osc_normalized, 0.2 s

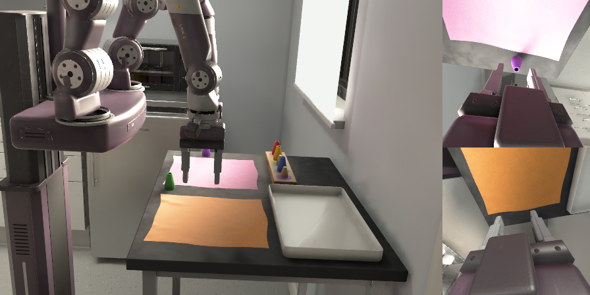R 333 -244 1006, 1 0 -100, 100 0 1, 59. L 322 323 931, 0 0 -100, -100 0 0, 53. Base. Camera 376 -1165 1373, 0 95 -31, 100 2 5

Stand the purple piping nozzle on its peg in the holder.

[0.000, 0.000, 0.000, 0.000, 0.000, 0.000, -0.26, -0.002, 0.006, -0.129, 0.000, 0.000, 0.000, -0.13, 0.000, 0.000, 0.000]
